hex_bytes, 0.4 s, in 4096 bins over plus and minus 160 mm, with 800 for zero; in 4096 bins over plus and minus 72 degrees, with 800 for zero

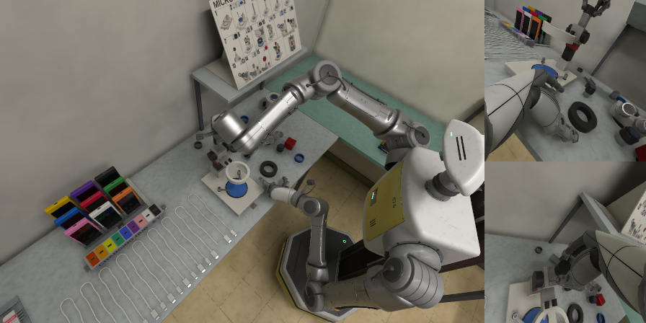R -43 726 579, -1 100 3, -20 -3 98, 28, tips 15 28 134, 26 73 136, 7 73 135, -11 46 60. L 202 946 542, -11 50 86, 99 1 13, 64, tips 10 4 134, 16 -106 135, 7 -47 80, -11 -44 71. Base. Camera 995, 6 83 55, 100 -7 0

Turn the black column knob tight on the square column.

7F580280680080E61EB2580076482780F86881C80084F81A8007F68107FE7FD7FC80080080061F800800800800800800800800800800800800800800800
